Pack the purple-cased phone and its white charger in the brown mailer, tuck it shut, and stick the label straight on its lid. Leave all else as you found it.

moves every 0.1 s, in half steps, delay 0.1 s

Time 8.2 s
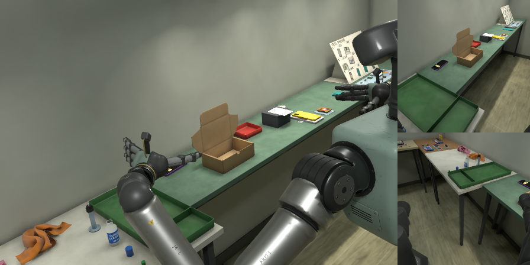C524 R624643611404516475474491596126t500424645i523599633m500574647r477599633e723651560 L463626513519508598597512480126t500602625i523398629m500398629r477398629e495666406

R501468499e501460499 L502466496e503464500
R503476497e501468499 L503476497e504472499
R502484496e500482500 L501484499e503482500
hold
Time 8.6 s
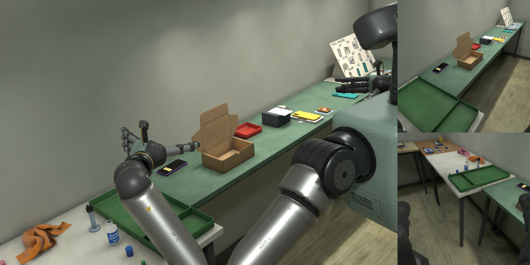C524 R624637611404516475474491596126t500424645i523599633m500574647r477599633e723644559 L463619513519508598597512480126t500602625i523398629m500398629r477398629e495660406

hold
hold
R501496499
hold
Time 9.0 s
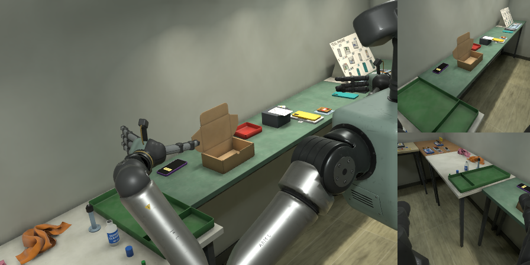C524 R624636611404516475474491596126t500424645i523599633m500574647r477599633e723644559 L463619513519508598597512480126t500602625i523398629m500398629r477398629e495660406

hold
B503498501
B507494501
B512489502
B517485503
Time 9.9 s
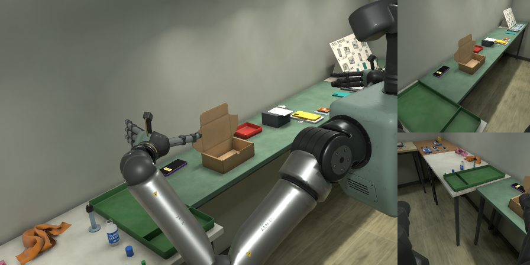C524 R624636629405516474472490595126t500424645i523599633m500574647r477599633e724644580 L464619528517508598598511482126t500602625i523398629m500398629r477398629e499660422

B538467507
B541464508
B543462509
B547459509
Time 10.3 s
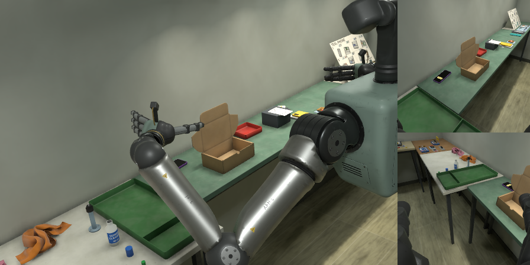C524 R623636652406516471470491595126t500424645i523599633m500574647r477599633e724644605 L466619548515508599598511484126t500602625i523398629m500398629r477398629e503660443

B550457509
B552455510
B552454511
B553453511
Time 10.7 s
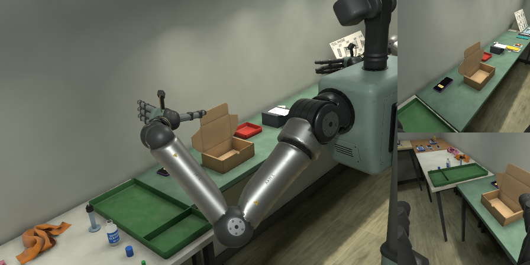C524 R621637682407516468467491594126t500424645i523599633m500574647r477599633e724644638 L468619573512508599599511487126t500602625i523398629m500398629r477398629e508660469

B554453510
B555452510
B555452511
B555453511
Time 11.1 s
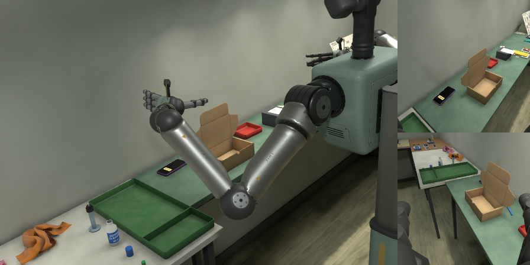C524 R619636713408516465464491593126t500424645i523599633m500574647r477599633e722644673 L469619599509508599599512491126t500602625i523398629m500398629r477398629e512660497

B554453510
B552454510
B550456510
B547459509
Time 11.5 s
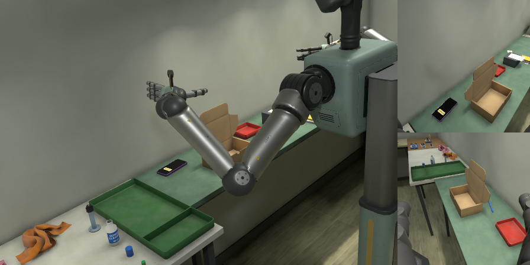C524 R615637744409516462461491591126t500424645i523599633m500574647r477599633e720644706 L469619625505508600599512494126t500602625i523398629m500398629r477398629e515660523

B545460509
B543462509
B539466508
B535470506
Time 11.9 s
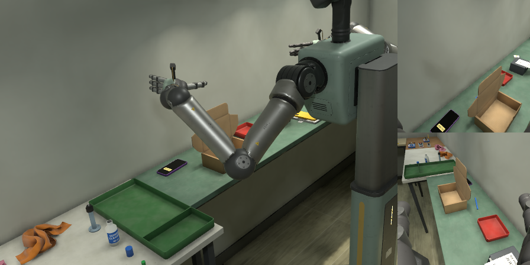C524 R611637769410516460458491590126t500424645i523599633m500574647r477599633e717644733 L468619646503508600599512496126t500602625i523398629m500398629r477398629e517660545

B531473506
B527476505
B523479505
B519483504
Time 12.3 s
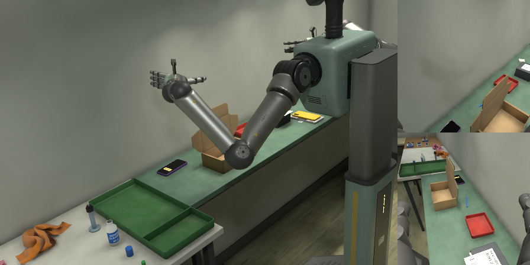C524 R609636784410516459457491590126t500424645i523599633m500574647r477599633e715644751 L468619659501508600599512498126t500602625i523398629m500398629r477398629e518660560

B514488503
B509492501
hold
hold
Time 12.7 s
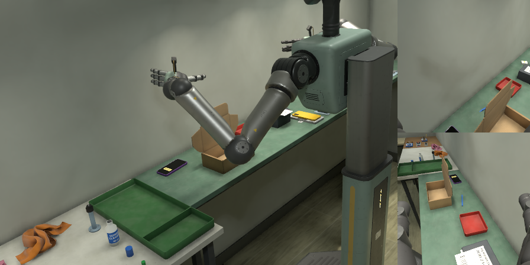C524 R608637790411516458456491590126t500424645i523599633m500574647r477599633e714644757 L467619665501508600599512498126t500602625i523398629m500398629r477398629e518660565

hold
hold
hold
hold
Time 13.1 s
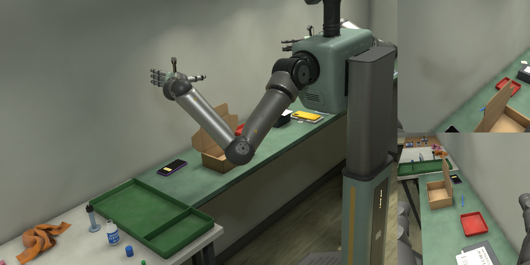C524 R608636789411516458456490590126t500424645i523599633m500574647r477599633e714644757 L467619663501508600599512498126t500602625i523398629m500398629r477398629e518660565

hold
hold
hold
hold
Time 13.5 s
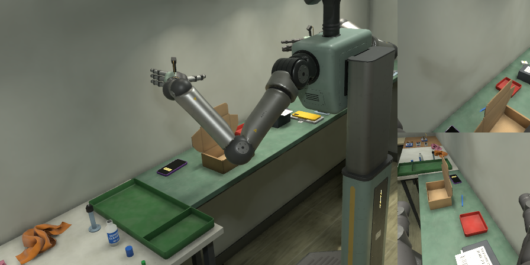C524 R608636790411516458456491590126t500424645i523599633m500574647r477599633e714644757 L467619664501508600599512498126t500602625i523398629m500398629r477398629e518660565

R494512508499504496500t500501500 L497524503498500510500t500499501
R487526518497508491500t500504500m500496500 L493554510495502524500t500496504i500504503m500504503r500504503
R479538528495510489500t500507500m500493500 L487584515492504535500t500495505i500508505m500508505r500508505
R475548535495514486500t500510500m500490500 L484606518490506545500t500495505i500511507m500511507r500511507
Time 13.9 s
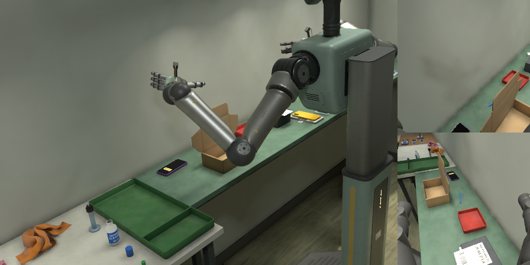C524 R605642794410520462460495592124t500428645i523599633m500570647r477599633e713643758 L465629666501512599596527496126t500600628i523401631m500401631r477401631e520661564

R473558539495516483500t500511500m500489500 L482618522490506551500t500494505i500505502m500505502r500505502
R473562542495516483500t500509500m500489500 L482618522488506552500t500494505i500504502m500504502r500504502
R475564543495518480500t500508499m500489499 L484618521487508551500t500495503i500499499m500499499r500499499
R476568542496518479500t500506499m500489499 L484620521487510551500t500489507i500504503m500504503r500504503e495486491
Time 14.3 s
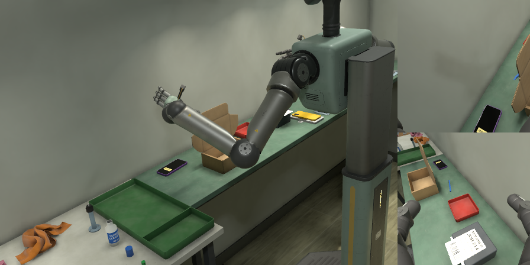C524 R598655803409531472471504596100t500439646i523599633m500557647r477599633e710641762 L461656671501520598579560487126t500594633i523408635m500408635r477408635e523662562

R479570542496518479500t500506500m500490500 L481618521487512551500t500498501i500501500m500501500r500501500
R482570542498520477500t500506500m500496500 L480616522486516552500t500494504i500504502m500504502r500504502
R486570541498520474500t500508500m500497500 L481610526480520555500t500503499i500501500m500501500r500501500
R490570539498518474500t500502500m500498500 L481604529473524556500
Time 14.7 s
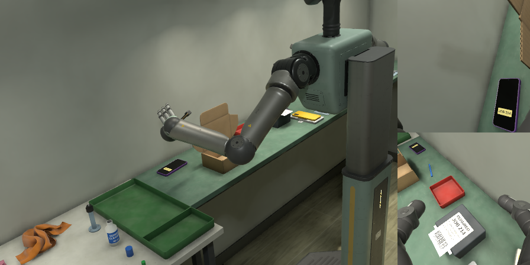C524 R594672813413545483487510599086t500445645i523599633m500549647r477599633e705642766 L457682676504532595547583470126t500589636i523411636m500411636r477411636e517657564

R495566538499518476500t500504501i500503498m500486500r500503498 L479588528464528553500i500499500m500499500r500499500
R500562538502518476500t500498500i500504496m500499500r500504496 L479572525459528550500t500501499e436462555
R505560537502516476500t500502499 L482554522456528544500e446480565
R510560537502518476500t500502499i500502498m500502500r500502498 L488544522453528541500
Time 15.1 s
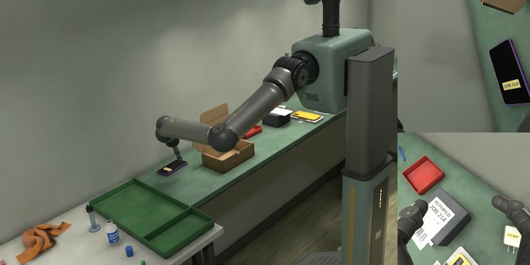C524 R593684821419558493500511599078t500447646i523601631m500542647r477601631e700644768 L452698681506555583511582444126t500592635i523409636m500409636r477409636e507650571

R513562540505520473500t500505499m500503500 L487532524451528538500
R520560544507520472500 L488524525448530535500
R524558546507518472500 L487518524448532530500
R527554543508518473500 L485516525450536523500
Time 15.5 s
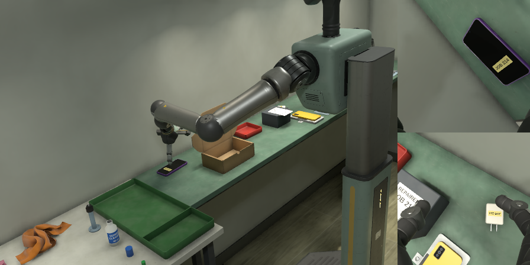C524 R597700833434575507517506598078t500451645i523602629m500546647r477602629e692646771 L448707686503585552472551418126t500592634i523409636m500409636r477409636e494646593

R524548538508516476500 L488516525450538517500e463464639
R516542526506512483500 L492518524456536511500e471446629
R509538519505508490500 L491518520460532510500e478436625
R504542513503506492500 L491532514463528507500e495446623
